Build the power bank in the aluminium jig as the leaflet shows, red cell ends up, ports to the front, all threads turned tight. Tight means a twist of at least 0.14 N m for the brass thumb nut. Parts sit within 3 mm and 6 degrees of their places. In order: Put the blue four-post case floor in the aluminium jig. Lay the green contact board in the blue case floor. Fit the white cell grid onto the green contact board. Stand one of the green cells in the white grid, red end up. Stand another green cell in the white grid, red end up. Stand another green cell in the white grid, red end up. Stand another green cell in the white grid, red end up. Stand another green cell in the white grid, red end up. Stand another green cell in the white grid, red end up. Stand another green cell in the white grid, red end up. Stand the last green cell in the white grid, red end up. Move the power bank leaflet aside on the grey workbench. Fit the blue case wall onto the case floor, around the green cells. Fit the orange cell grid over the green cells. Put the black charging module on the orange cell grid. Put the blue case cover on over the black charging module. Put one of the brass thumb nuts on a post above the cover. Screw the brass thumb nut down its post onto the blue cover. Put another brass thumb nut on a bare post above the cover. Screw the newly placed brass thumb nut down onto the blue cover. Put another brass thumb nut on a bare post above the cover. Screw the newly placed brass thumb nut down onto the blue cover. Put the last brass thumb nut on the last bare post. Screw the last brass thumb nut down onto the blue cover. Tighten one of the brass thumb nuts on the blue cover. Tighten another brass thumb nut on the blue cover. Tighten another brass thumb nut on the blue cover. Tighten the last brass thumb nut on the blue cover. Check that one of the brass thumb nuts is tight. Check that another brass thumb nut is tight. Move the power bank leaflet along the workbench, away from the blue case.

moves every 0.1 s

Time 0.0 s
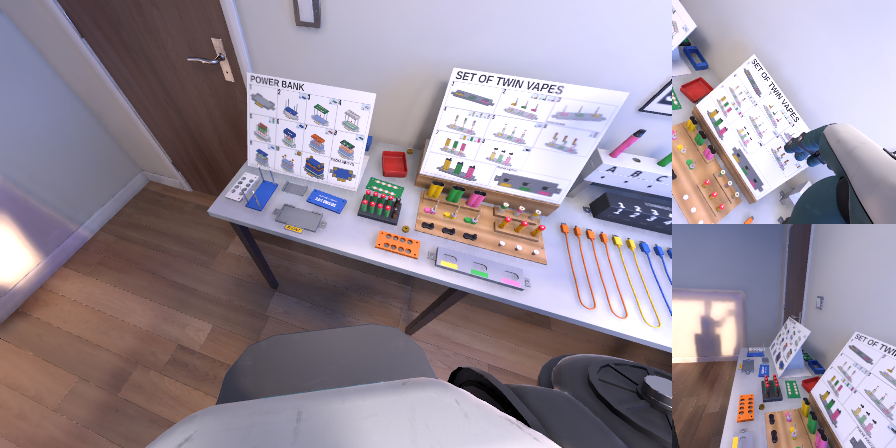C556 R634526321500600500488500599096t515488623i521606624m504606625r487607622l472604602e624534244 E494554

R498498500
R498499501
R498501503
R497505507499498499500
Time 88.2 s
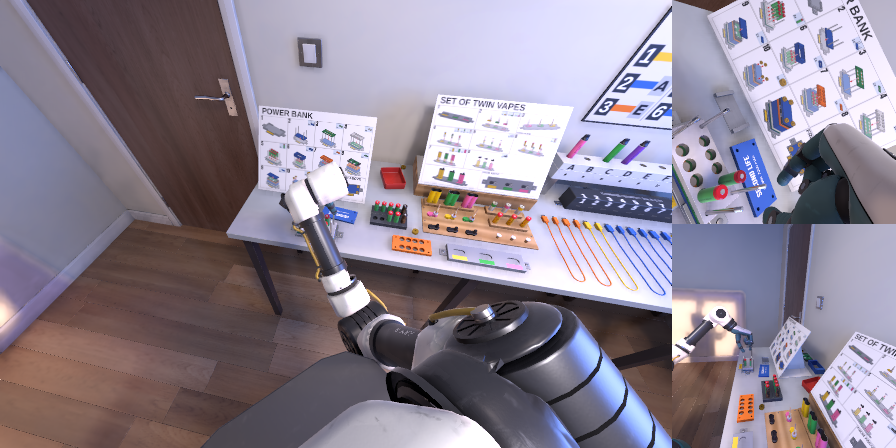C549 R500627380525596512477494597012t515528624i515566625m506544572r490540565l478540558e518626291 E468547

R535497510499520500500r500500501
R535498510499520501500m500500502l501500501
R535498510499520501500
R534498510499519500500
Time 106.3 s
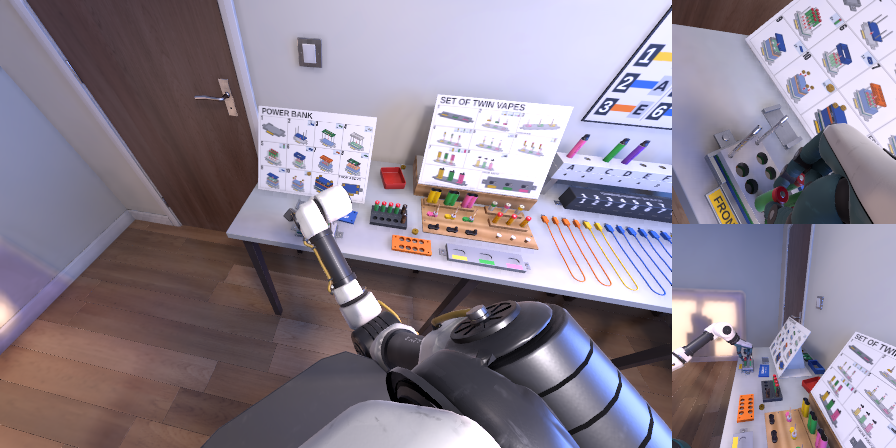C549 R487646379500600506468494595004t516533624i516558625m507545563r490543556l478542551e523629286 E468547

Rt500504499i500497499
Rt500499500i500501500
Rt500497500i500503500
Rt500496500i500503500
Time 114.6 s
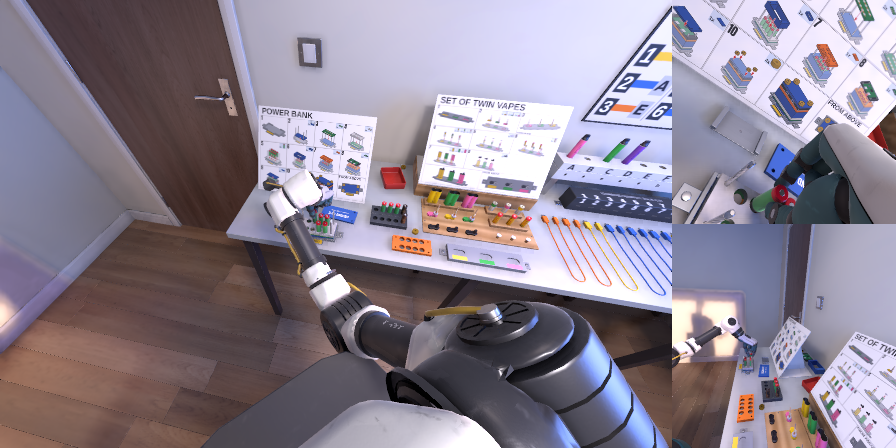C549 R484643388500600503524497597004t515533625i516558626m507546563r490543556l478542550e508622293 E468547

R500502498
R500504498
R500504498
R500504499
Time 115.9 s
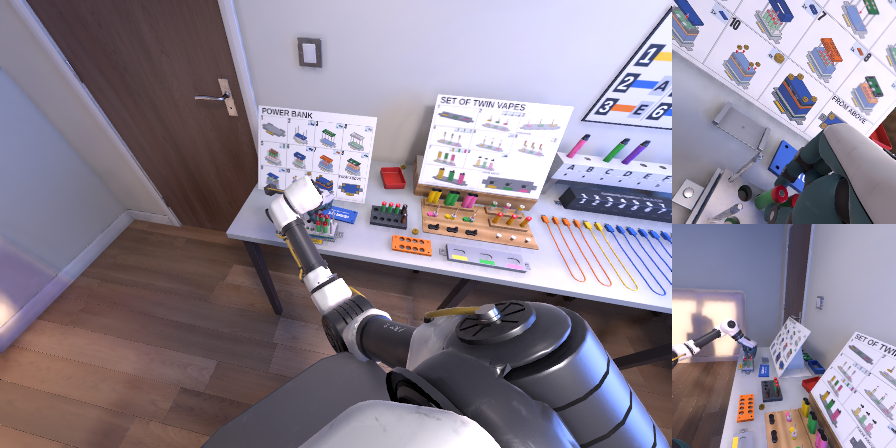C549 R484646388500600504524496597007t515531625i516561626m507546563r490543556l478542550e509623292 E468547

Rm500498504r500497503l500499503
Rt500499500i499502500m500498508r500498506l501498506
Rt500501500m500499504r500499504l501499504
R501491499t501500500i500501500r500500503
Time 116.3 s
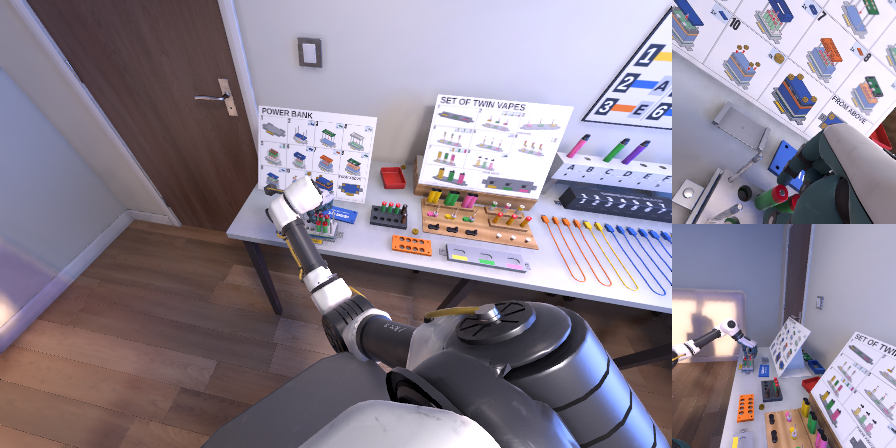C549 R484646388500600504524496597011t515528624i515565626m507543569r490541561l479540555e509623292 E468547

R503477500500499500500m499500502r500500502l500500502
R511464503500496500500t500499500r500500502
R525461507500493500500r500500502
R539468511499489500500m500500502r500500502l500500502
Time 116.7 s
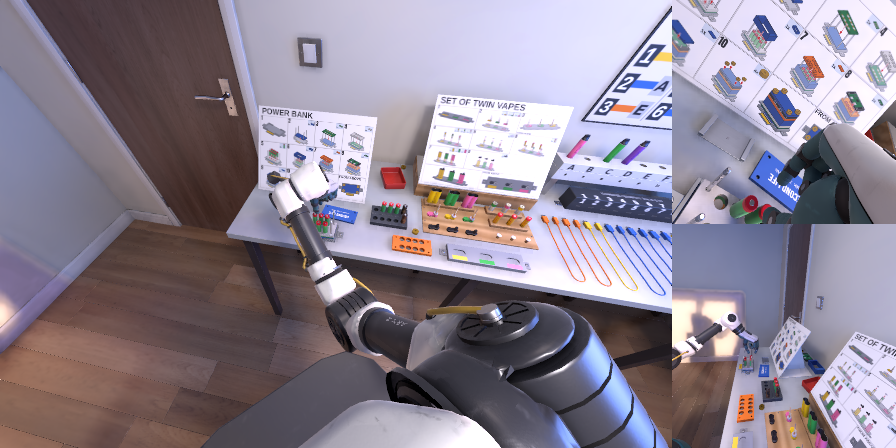C549 R489635389499600504520496598012t515528624i515566625m506543571r490541564l478540557e512622296 E468547

R549480514499486500500i500499500m500500502r500500502
R553491515499485499500m500500502r500500502
R555496515499485499500m500500502l500499501
R555497515499484500500
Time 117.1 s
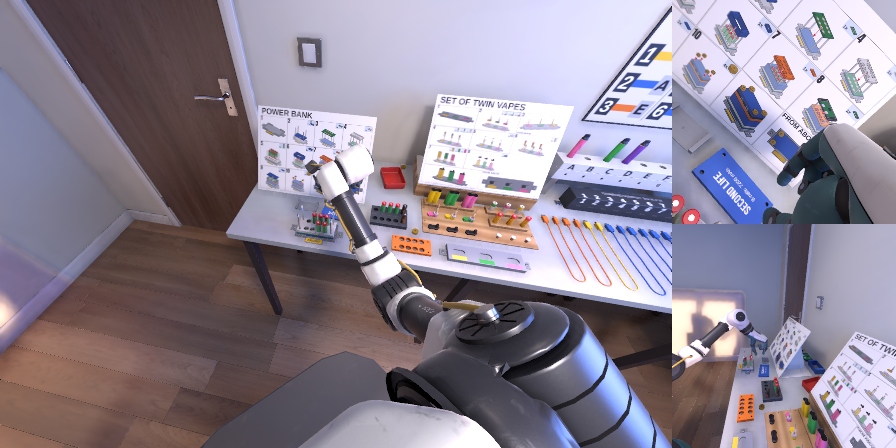C549 R510630396500600502499498600012t515528624i515566626m506543573r490540566l478540559e538620305 E468547

R554498515499484500500l501499501
R554498516499484500500
R553499516499485500500
R549506514499486500500
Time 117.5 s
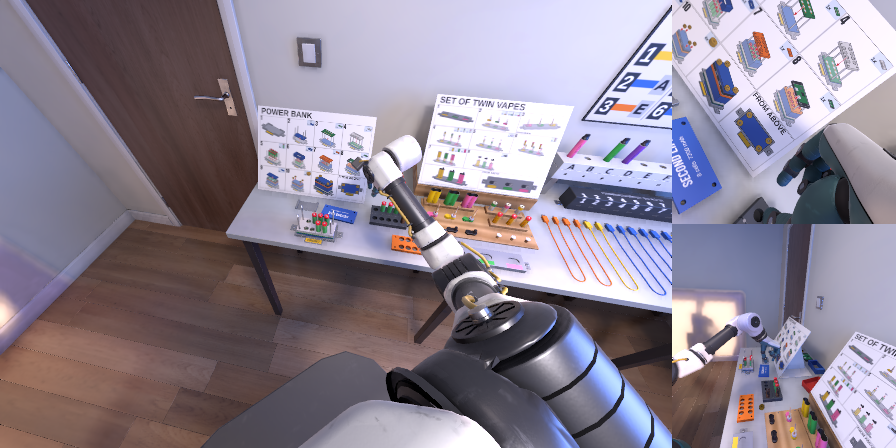C549 R532630403500600500476500597012t515528624i515566626m506543574r490540566l479539560e567608309 E468547

R536523509500490500500
R521535505500494500500
R508535501
R501527500
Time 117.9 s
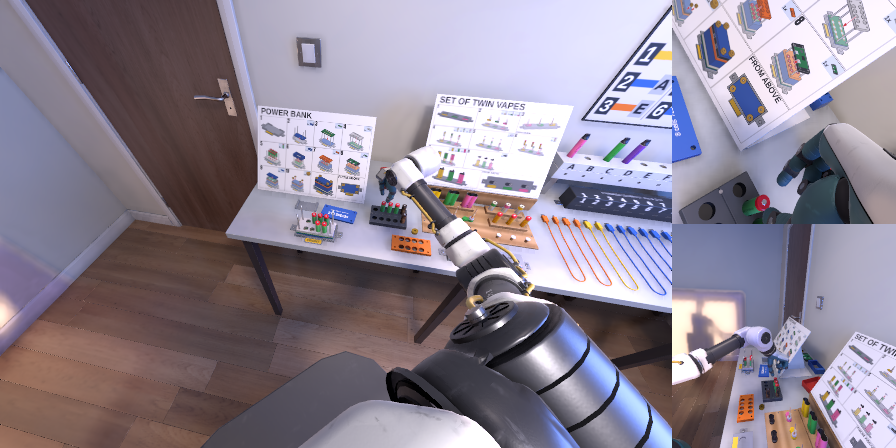C549 R543642406500600500466500594012t515528624i515566626m506543574r490540566l479539560e574605307 E468547

R499522499
R500514499
R500506498
R500500499
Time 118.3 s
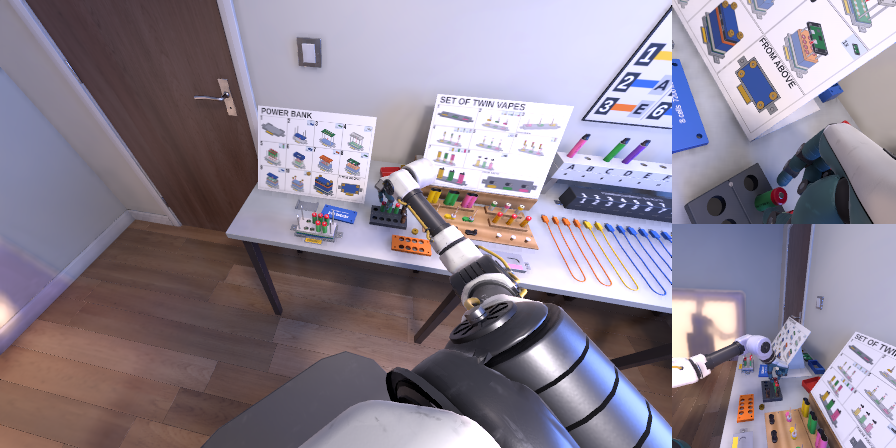C549 R543649406500600500467500594012t515528624i515566626m506543574r490540566l479539560e572608306 E468547

hold
R499498499
Rt500505500i500495500
hold
Ri501494500
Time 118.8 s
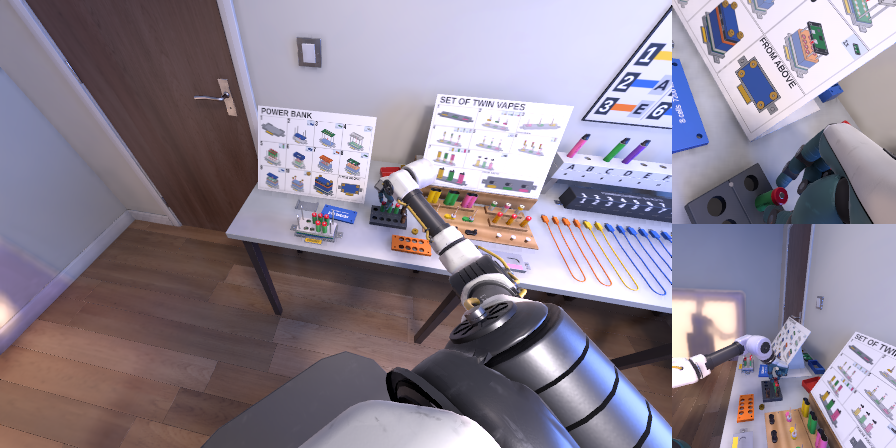C549 R543649406500600500467500594007t515531624i515562626m506543574r490540566l479539560e572608306 E468547

Rt500504500i501494500
Rt500504500i501494500
Rt500503499i500496499l500500499
Rt501508497i501493497m500500498r500500498l500500498
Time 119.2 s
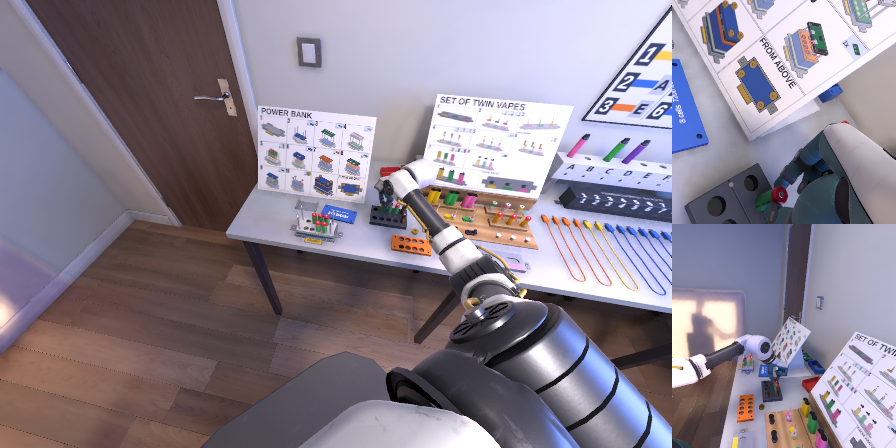C549 R543649406500600500467500594004t515532625i516559626m506543574r490540566l479539560e572608306 E468547

Rt501512496i502489495m500500497r500500497l500500497
Ri502490496m500500497l501500497
Ri502489496m500500497r500500497
Rt501512497m500500497r500500497l501501497
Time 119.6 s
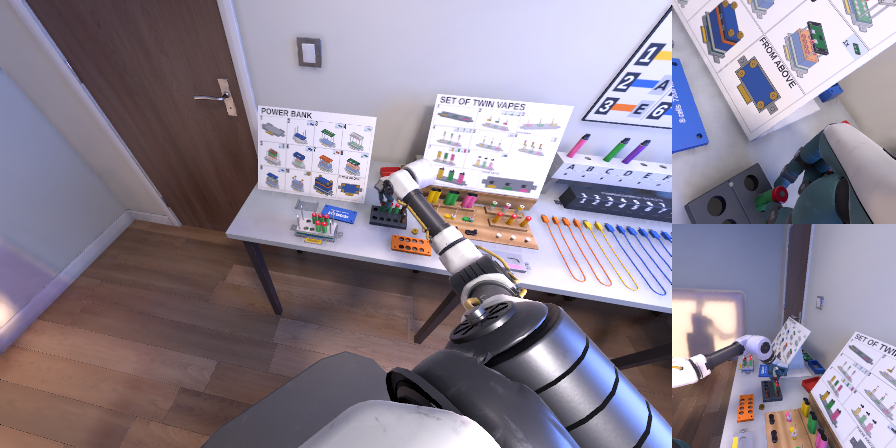C549 R543649406500600500467500594003t515533624i516558625m506543571r490540563l479539557e572608306 E468547

Rm500500497
Rm500500497r500500497l500500498
Rm500500497r500500497l500500498
R499491499
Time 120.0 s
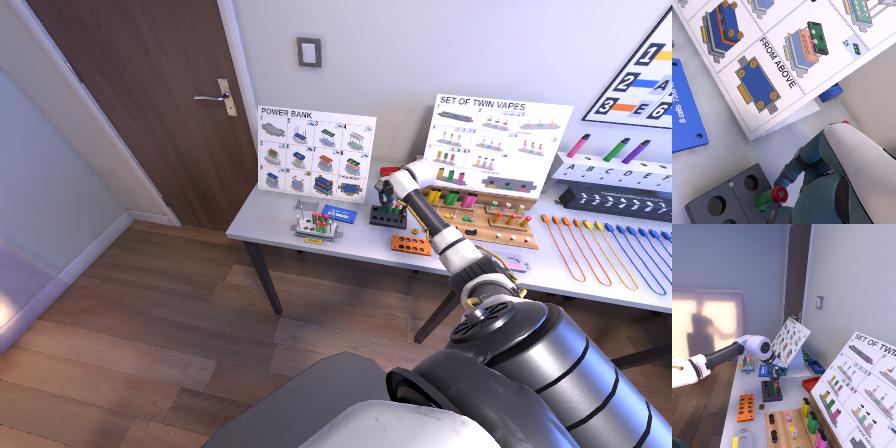C549 R543649406500600500467500594003t515533624i516559625m506544567r491540559l479539554e572608306 E468547

R499478498m500500497r500501498l500501498
R496463497
R491454495
R482451492m500501498r499501499l500501499
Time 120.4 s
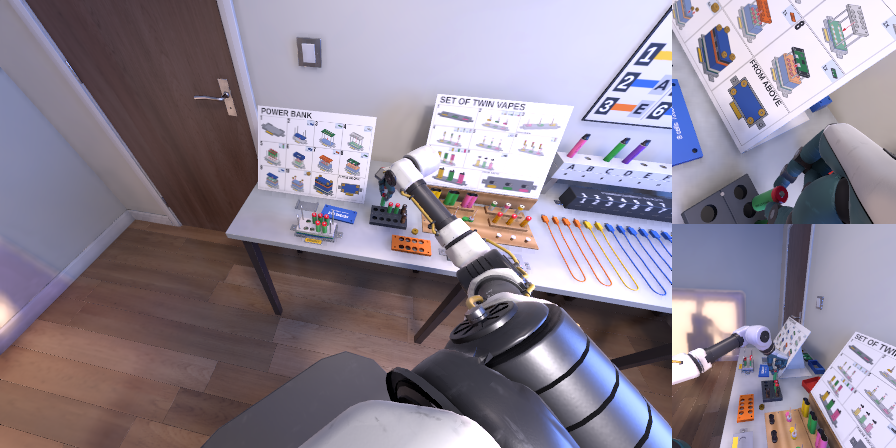C549 R541637405500600500467500594003t515533624i516559625m506544564r491541558l479540552e575604308 E468547

R472457487
R462466483
R455477481t502512496r500501499
R451486479
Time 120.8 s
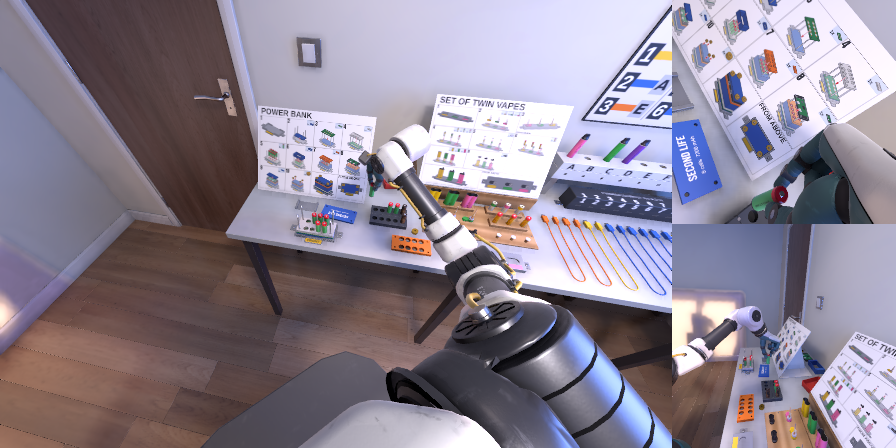C549 R527623399500600500467500594004t515533624i516559625m506545563r490542557l478541551e567607310 E468547

R450493479
R451497479
R450498478
R450498477500501500500
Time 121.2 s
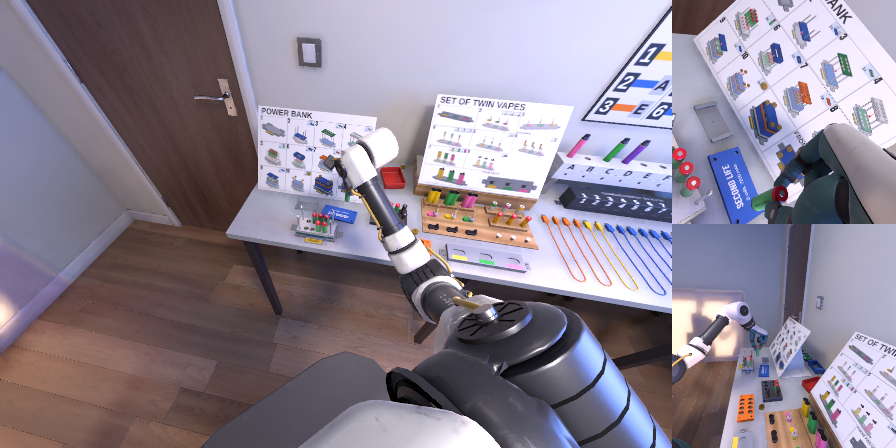C549 R507622391500600500467500594003t516533624i516559625m506545563r490542556l478541551e545617308 E468547

R450498478
R452502479
R454509480
R463521483
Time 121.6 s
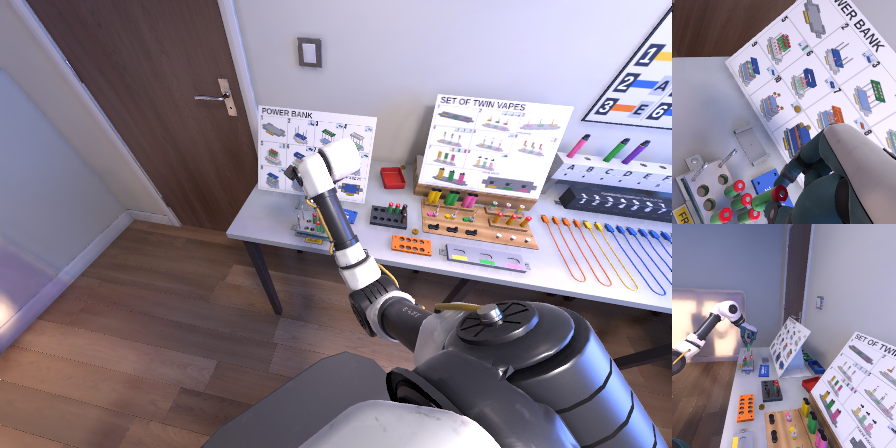C549 R488623383500600500468500595003t516533624i516559625m506545563r490542556l478541551e519622300 E468547

R479535490
R493543496
R500539498
R501526498
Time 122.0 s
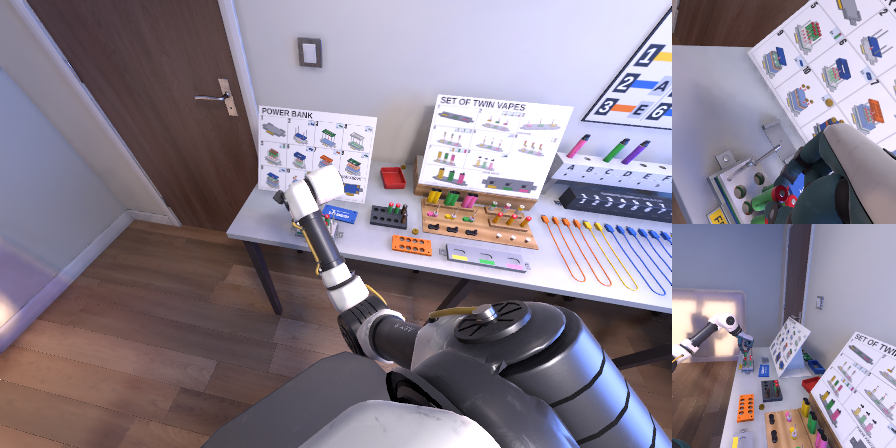C549 R482639380500600500468500595003t516533624i516559625m506545563r490542556l478541551e517626292 E468547

R500511498
R499501499
hold
hold
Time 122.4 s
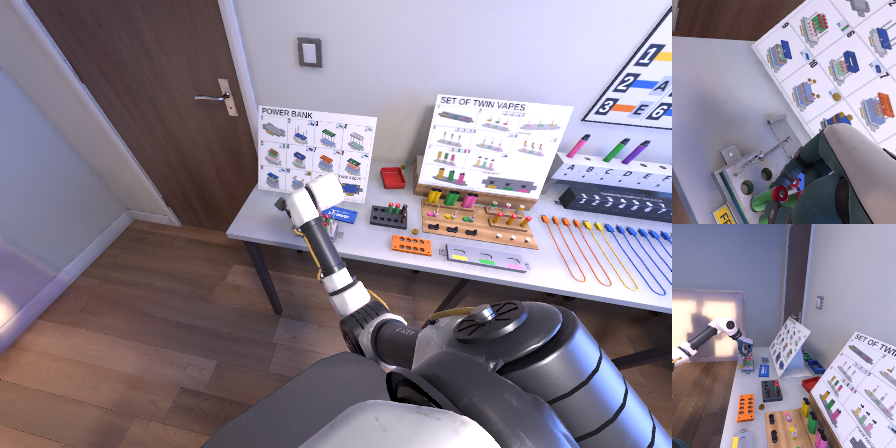C549 R482642380500600500468500595003t516533624i516559625m506545563r490542556l478541551e518626290 E468547

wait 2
R500499498501500500500
R499499498502500499500
R499500498502500499500
R499501498502500500500
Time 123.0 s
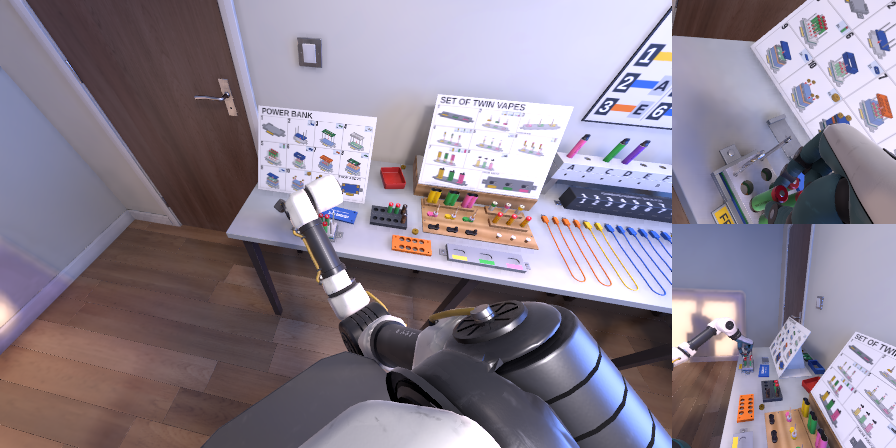C549 R482643380501600502468499595003t516533624i516559625m506545563r490542556l478541551e517627289 E468547

R500503499
R500503499
R500504499
R500504499
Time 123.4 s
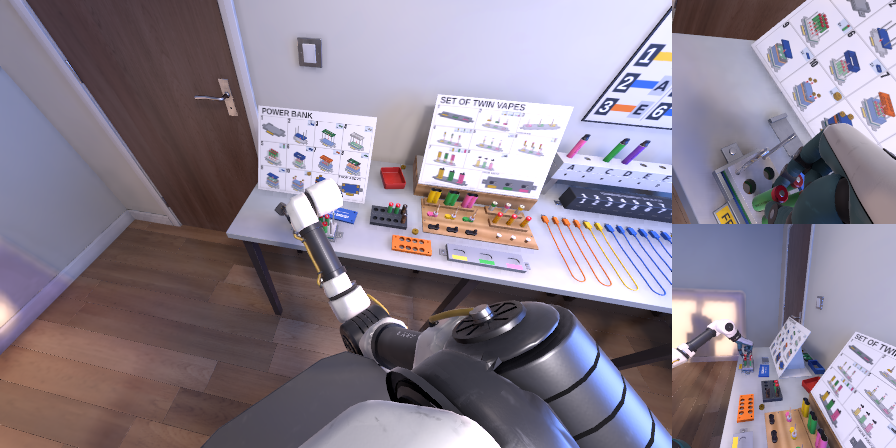C549 R482645380501600503468498595003t516533624i516559625m506545563r490542556l478541551e518627288 E468547

R500503499
hold
hold
hold
Rt501506498i500494498
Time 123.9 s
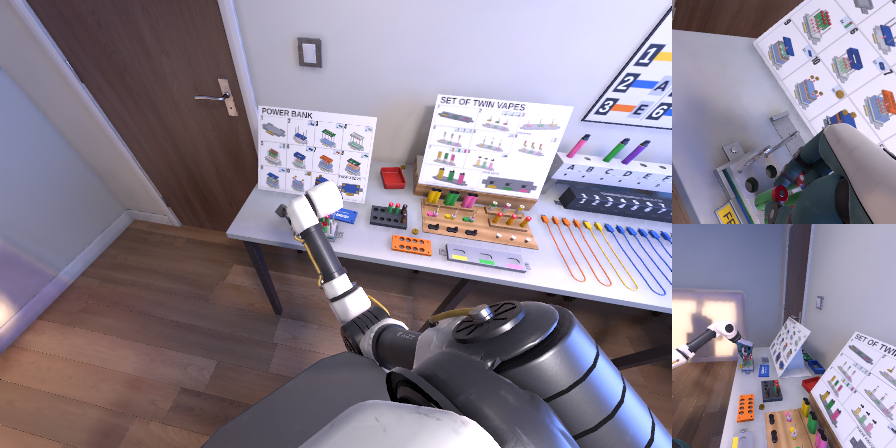C549 R482646380501600503468498595003t516533624i516559625m506545563r490542556l478541551e518628288 E468547

Rt500501500i500499500
Rt500498500i500502500
Rt500497500i500503500
hold
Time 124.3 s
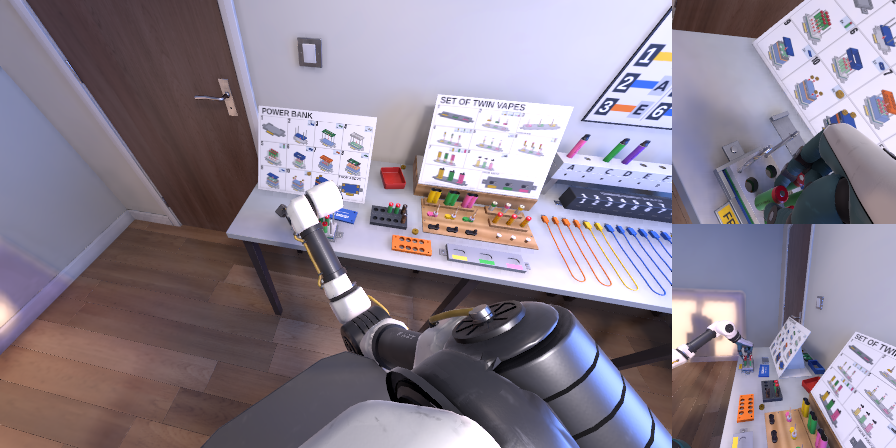C549 R482646380501600503468498595007t516531624i516561625m506545563r490542556l478541551e518628288 E468547

Rt500498500i500502500
Rt500499500i500502500m500499504r500499502l500500502
Ri499502500r500498506l500499503
R501492499t499498500i499503500m500499508l500498506
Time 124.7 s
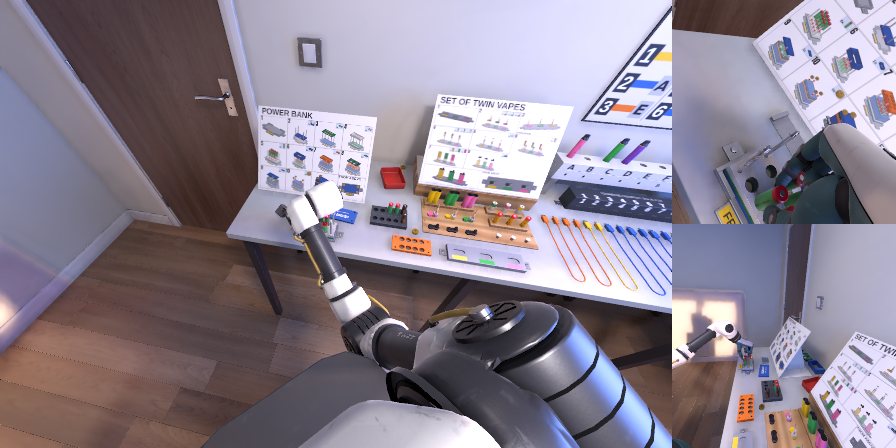C549 R482646380501600503468498595009t516530624i516564625m507544566r490541560l478541553e518628288 E468547

R503477500500501500500
R511465503500504500500r500500502l500500503
R523461508500508500500m500501503r500500502l501500502
R537469512500512500500m500500502r500500502
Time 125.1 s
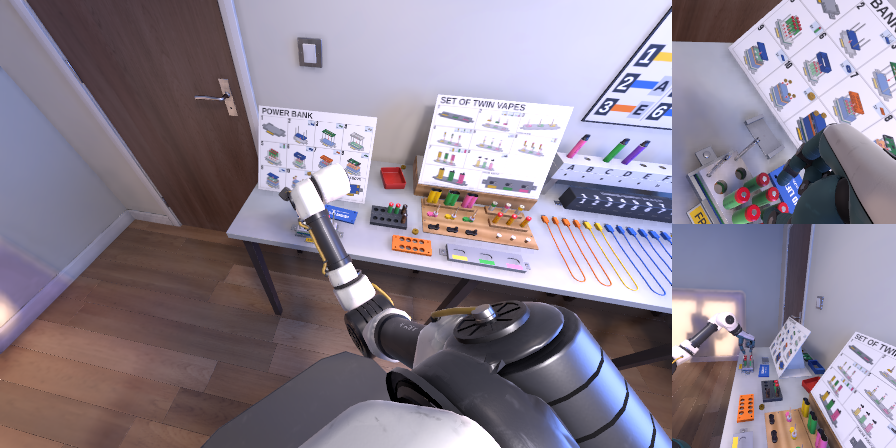C549 R489633383501600503475497597012t515528624i515566626m507544572r490540563l479539558e520626293 E468547

R546481516500515500500m500500502r500500502l500500502
R551491517499517500500m500500502r500500502
R552496518499517500500l500500501
R552497518499518500500
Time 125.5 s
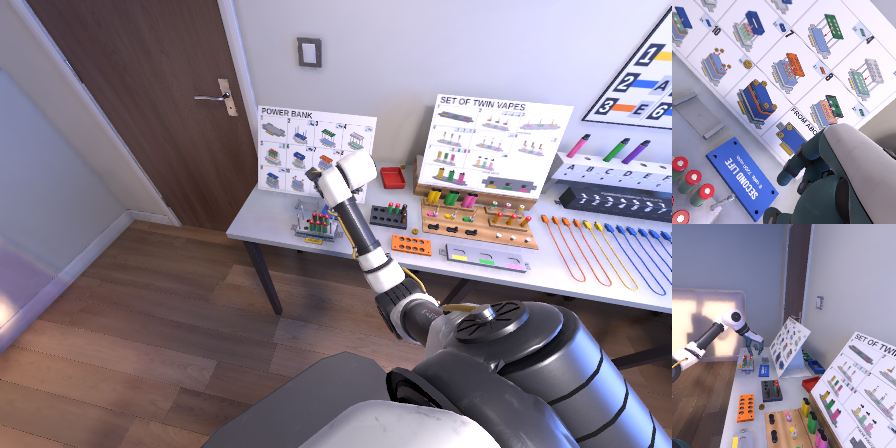C549 R507630389501600502496498600012t515528624i515566626m507543574r490540565l478540559e536623301 E468547

R552498518500518500500
R552498518500518500500
R552498517500517500500
R552498518500517501500
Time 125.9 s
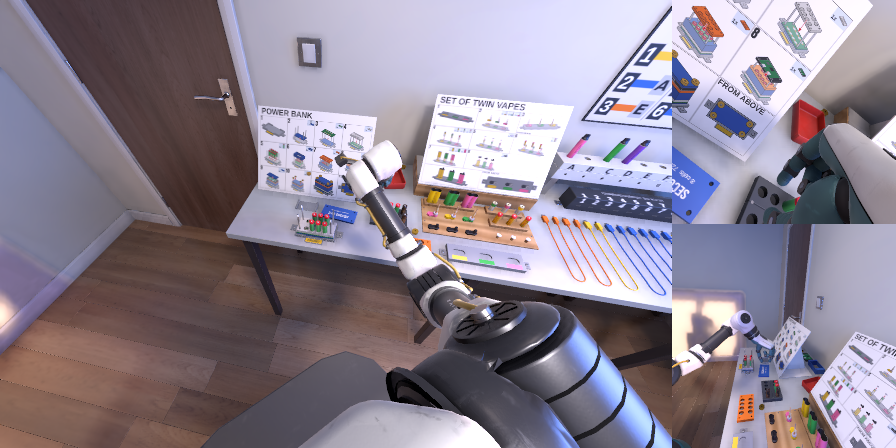C549 R531630398500600500524499597012t515528624i515566626m507543574r490540566l479539560e552617306 E468547

R551499518500517500500
R546507516500515500500
R533523511500511500500
R518534505500507500500
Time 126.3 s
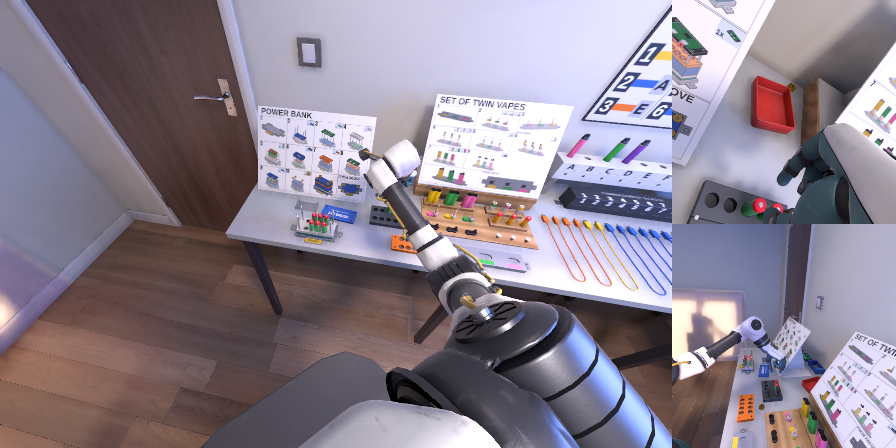C549 R548637405500600500542501591012t515528624i515566626m507543574r490540566l479539560e561612309 E468547

R507533501
R501525499
R499520498
R499514498
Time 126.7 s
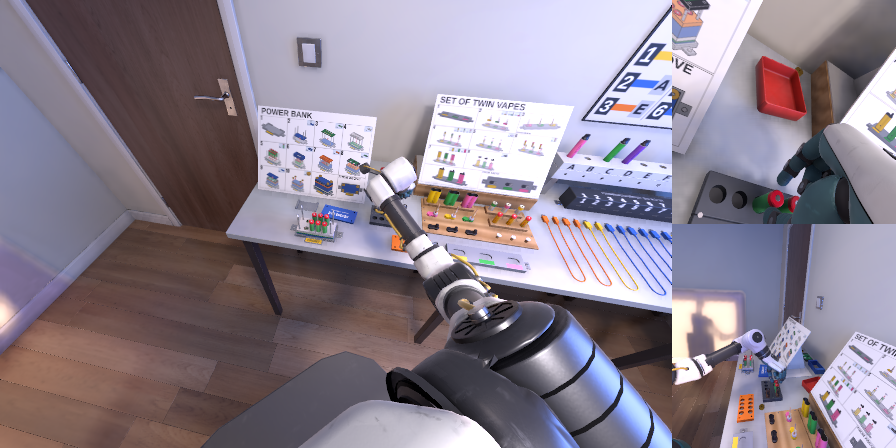C549 R549647405500600500543500590012t515528624i515566626m507543574r490540566l479539560e560615306 E468547

R500506499
hold
hold
Rt500504500i500495500
hold
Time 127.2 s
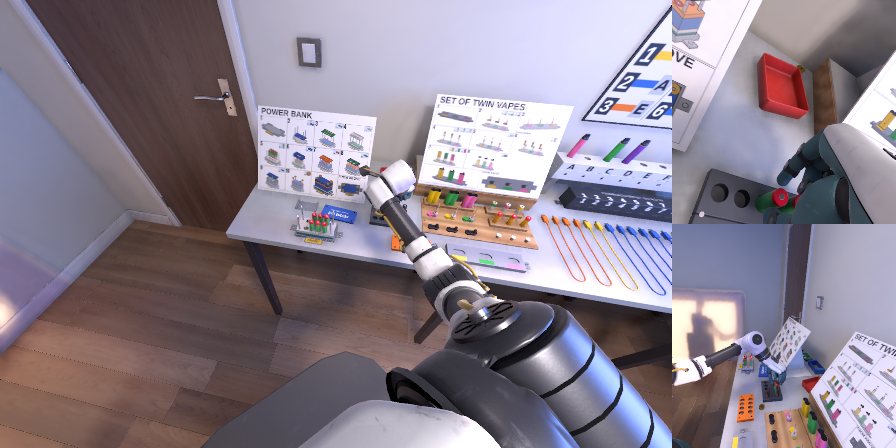C549 R549649405500600500543500590011t515528624i515565626m507543574r490540566l479539560e560615305 E468547

Rt500504500i500495500
Rt500504500i501494500
Rt500504500i501494500
Rt501500500i500498500
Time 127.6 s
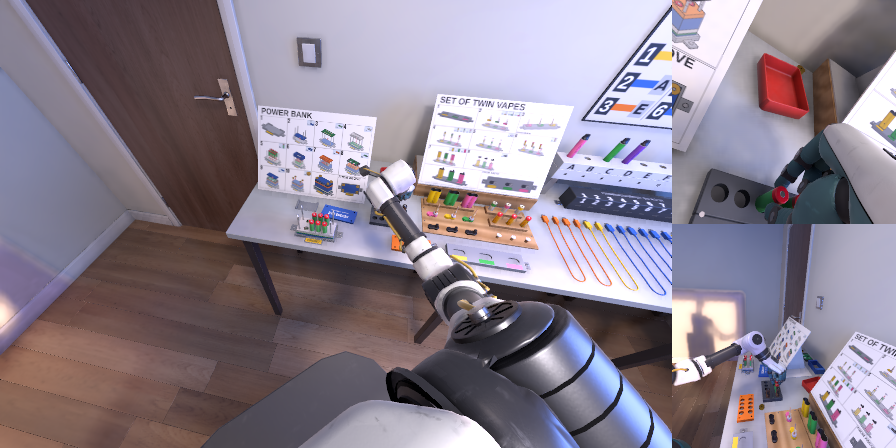C549 R549649405500600500543500590005t515532624i516560626m507544574r490540566l479539560e560615305 E468547

Rt501504499i501495498m500500499
Rt501509497i501491496m500500497r500500497l500500497
Rt501512496i502489496l501500497
Rm500500497r500500497
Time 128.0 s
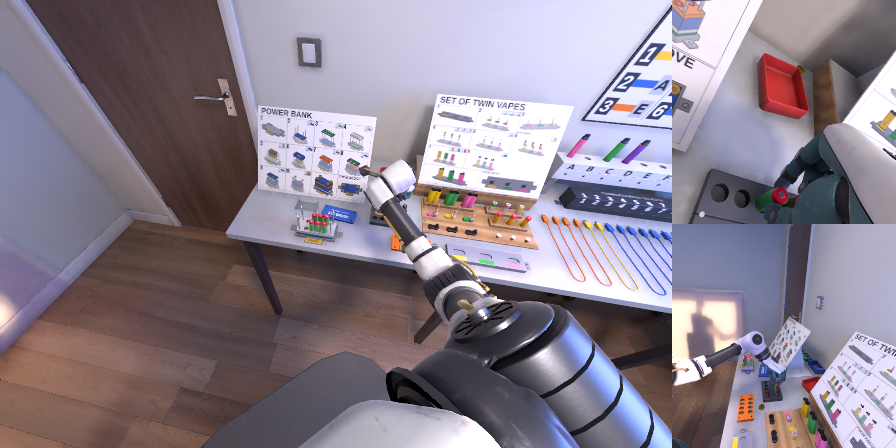C549 R549649405500600500543500590004t515532624i516558625m507544572r490540563l479539557e560615305 E468547

Rt501512497m500500497r500500497l501501498
Rm500500497l501500498
Rm500500497r500500497l500500498
Rm500500497r500500497l500500498
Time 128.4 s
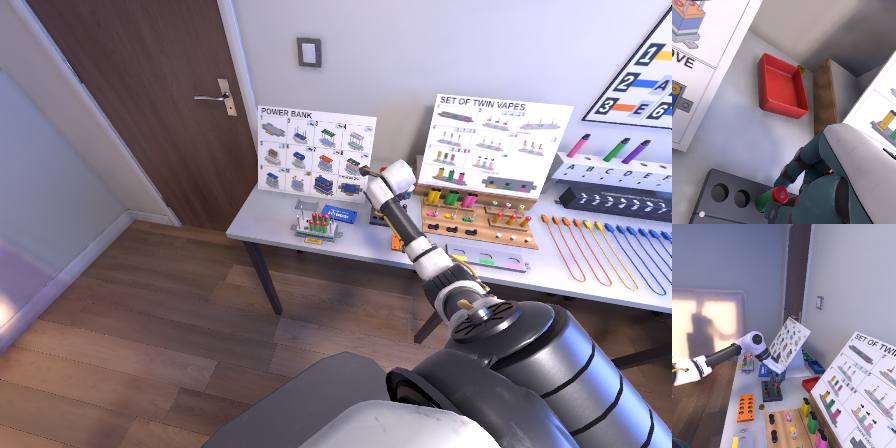C549 R549649405500600500543500590003t516533624i516559625m507544569r490540561l479540555e560615305 E468547

R499492498
R498478498i501489496m500500497r500501497l500501498
R493464498500499500500
R486454496m500500497l500501498
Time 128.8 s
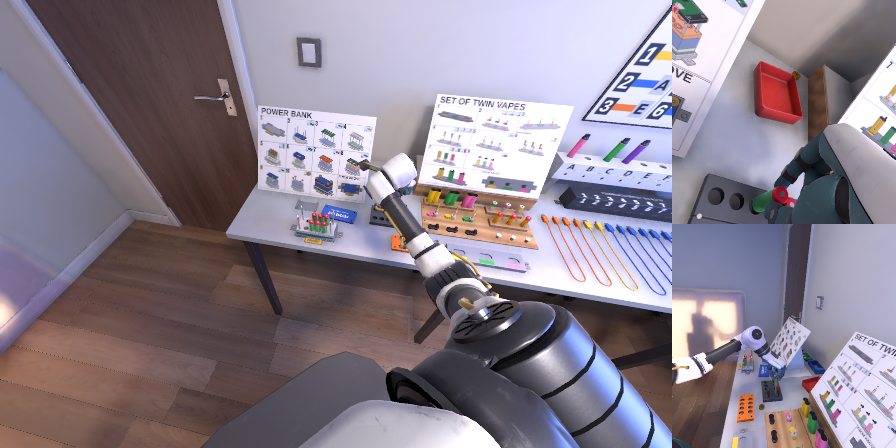C549 R548642405500600500543500590003t516533624i516559625m507544565r490541557l479541552e560614307 E468547

R476455493500498500500
R464462491500496500500t500511496m500501498r499501499l500501499
R455473489500495500500
R450484488500495500500
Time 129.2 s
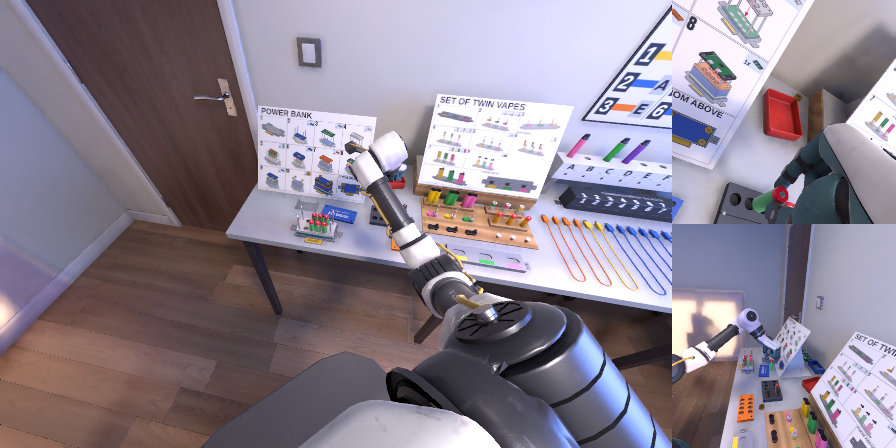C549 R535627402500600500539500592004t515533624i516558625m507545563r490542556l478542551e551614310 E468547

R449491488500496500500r500502499
R448496488499495500500
R448498487499495500500
R448499487500495500500
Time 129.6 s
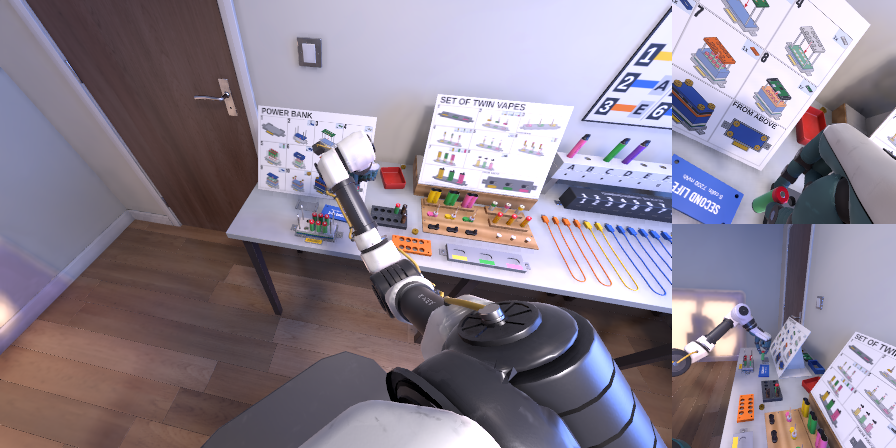C549 R514625397500600500532501595004t515533624i516558625m507545563r490543556l478542551e530617309 E468547

R449498487500495500500
R449499487500495500500
R448499488500495500500
R447502487500495500500
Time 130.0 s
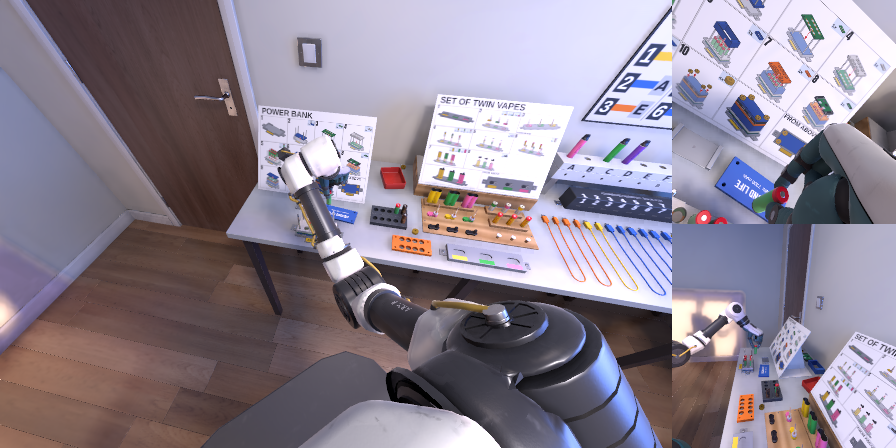C549 R493626392500600499525501597004t515533624i516558625m507545563r490543556l478542551e511617304 E468547

R455510489501496500500
R470527492500497500500
R485538495
R495536497
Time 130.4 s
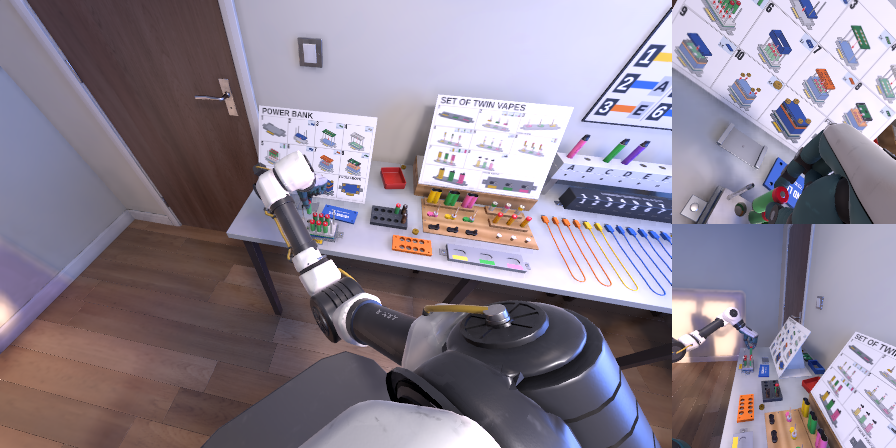C549 R479635389501600499521501598004t515533624i516558625m507545563r490543556l478542551e503617297 E468547

R499525498
R500511499
hold
hold
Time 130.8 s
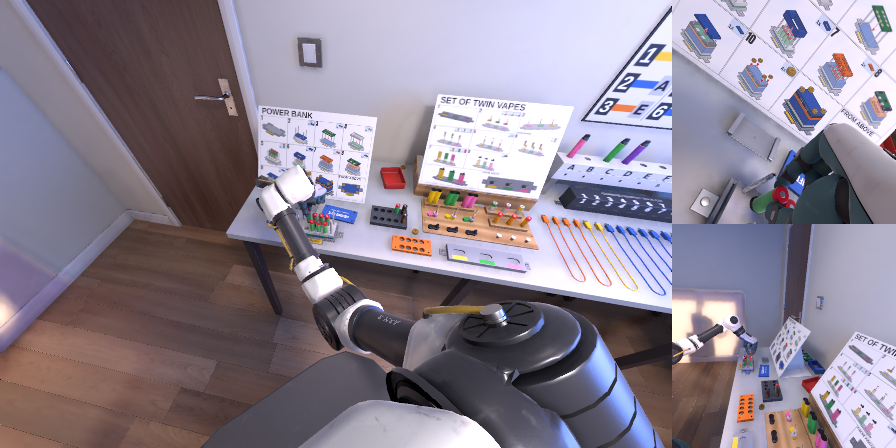C549 R479642389500600499521501598004t515533624i516558625m507545563r490543556l478542551e504619295 E468547

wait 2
R500498498501500500500
R500499498502500500500t502512497
R499499498502500500500
R499499499502500499500
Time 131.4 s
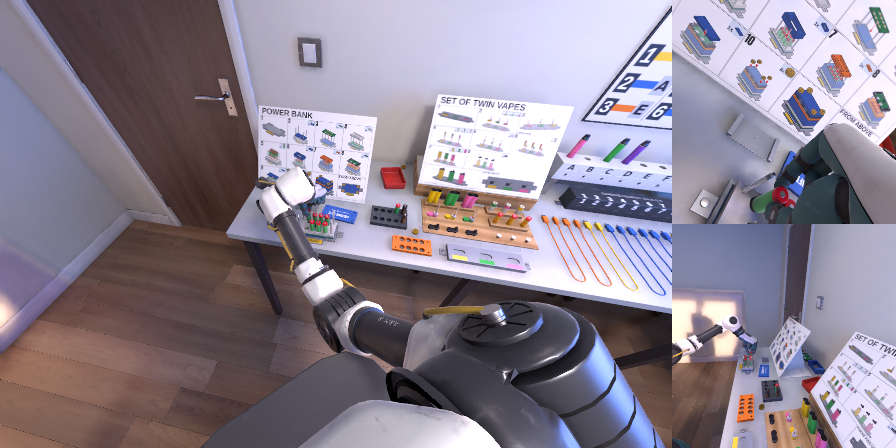C549 R479642389500600501521499598004t515533624i516558625m507545563r490543556l478542551e504620294 E468547

R499499499502500499500
R500500498502500499500
R500500498502500500500
R499501498
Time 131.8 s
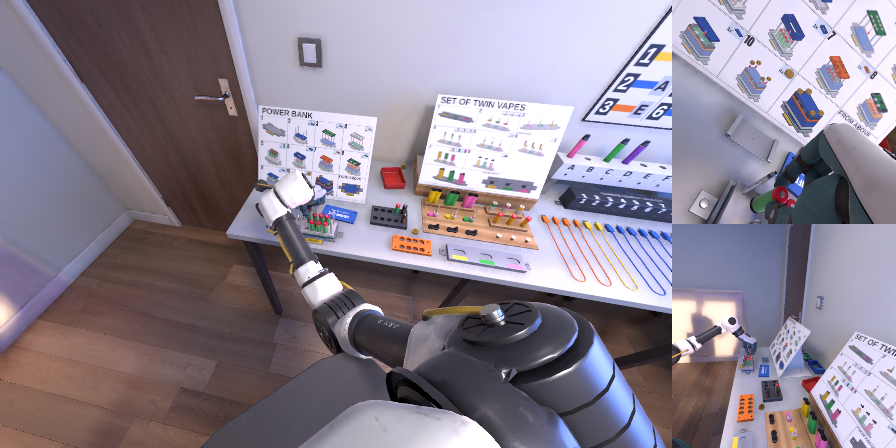C549 R479643389501600504521496598004t515533624i516559625m507545563r490543556l478542551e504620293 E468547

R499503499
R500504499
R500505499
R500504499
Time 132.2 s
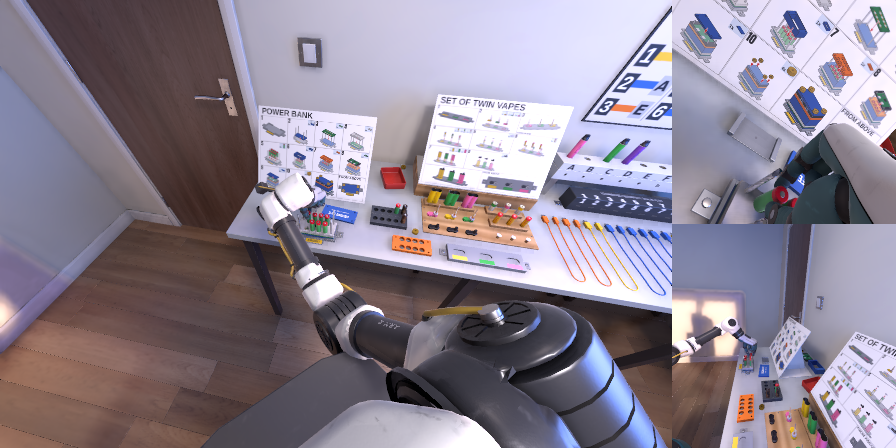C549 R479645389501600504521496598004t515533624i516559625m507545563r490543556l478542551e505621293 E468547

hold
hold
hold
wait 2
R500499498
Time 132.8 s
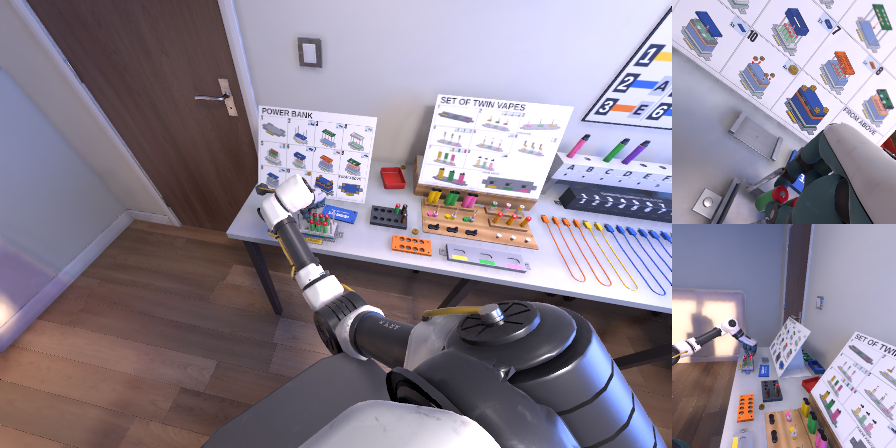C549 R479646389501600504521496598004t515533624i516559625m507545563r490543556l478542551e505621293 E468547

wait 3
Rt500507498i501493498
Rt500501500i500499500
Rt500498500i500502500
Rt500496500i499503500
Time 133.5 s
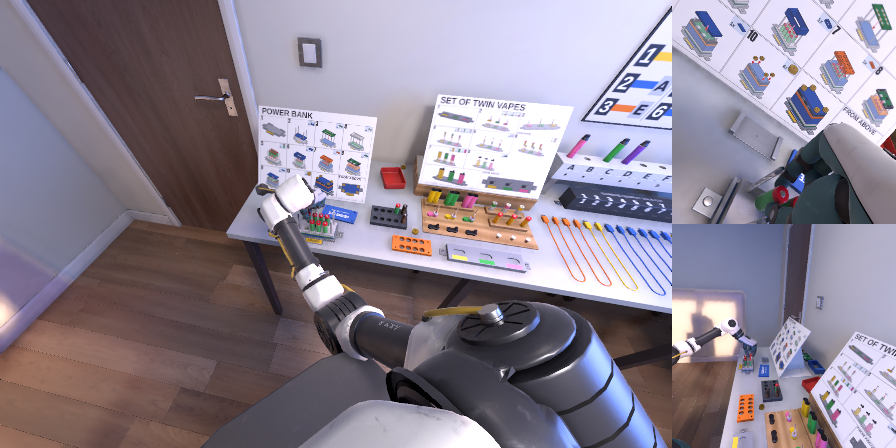C549 R479646389501600504521496598005t515533624i516560626m507545563r490543556l478542551e505621293 E468547

hold
Ri500502500
Ri500502500m500499504r500498504l501498502
Rl501498503
